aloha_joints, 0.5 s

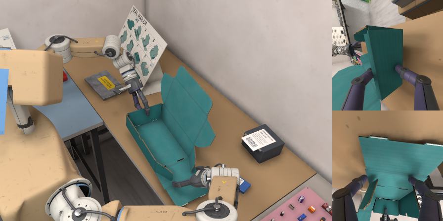R joints 102 46 -120 92 -30 30 -27, 454 -187 43, 6 67 -74, -100 9 0, 95, tips 0 -55 146, 0 57 146. L joints 95 33 -93 71 -57 40 46, 484 117 116, -6 -74 -67, 6 67 -74, 27, tips 0 26 146, 0 -18 147. Torso joints 418. Base. Camera -59 -659 1019, 47 56 -68, 78 -62 3
[1.652, 0.571, -1.619, 1.240, -0.986, 0.698, 0.797, 0.21, 0.000, 0.026, 0.146, 0.000, -0.018, 0.147, 1.784, 0.806, -2.099, 1.609, -0.519, 0.515, -0.478, 0.75, 0.000, -0.055, 0.146, 0.000, 0.057, 0.146, 0.418, 0.000, 0.000, 0.000]

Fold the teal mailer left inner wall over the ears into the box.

[1.613, 0.521, -1.650, 1.104, -0.943, 0.811, 0.721, 0.10, 0.000, 0.020, 0.145, 0.000, -0.009, 0.144, 1.782, 0.805, -2.099, 1.608, -0.518, 0.514, -0.478, 0.71, 0.000, -0.055, 0.146, 0.000, 0.051, 0.147, 0.418, 0.000, 0.000, 0.000]
